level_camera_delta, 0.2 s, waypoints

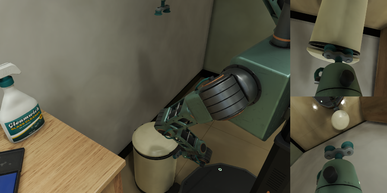R 69 327 982, 0 100 0, -75 0 -66, 40. L 171 1060 846, -59 60 54, -67 1 -74, 40. Camera 1473, 0 61 79, 100 1 0

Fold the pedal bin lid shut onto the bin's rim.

L501506500499500499500
